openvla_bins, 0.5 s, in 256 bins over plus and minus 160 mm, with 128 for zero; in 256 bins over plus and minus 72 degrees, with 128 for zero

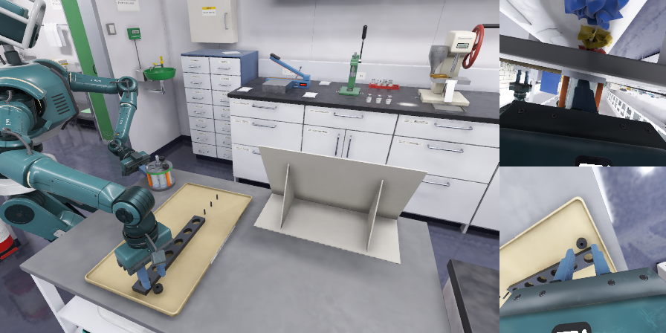R -225 258 642, 1 87 49, -61 40 -69, 31. L -393 39 1104, 78 57 -25, 54 -42 73, 0. Base. Camera 592, -2 -87 -49

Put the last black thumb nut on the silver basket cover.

130 147 138 128 127 127 73 128 128 128 128 128 128 1 128 128 128
